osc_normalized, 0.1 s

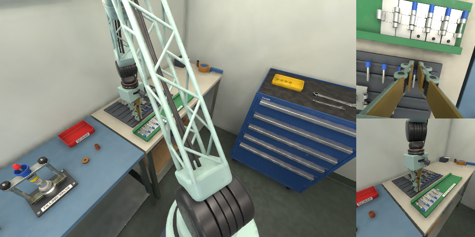R 664 -295 38, 1 0 -100, -3 100 0, 10. Camera 27 143 726, 42 -58 -70, -81 -58 0

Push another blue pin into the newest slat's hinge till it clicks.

[0.000, 0.000, 0.032, 0.000, 0.000, 0.000, 1.00]
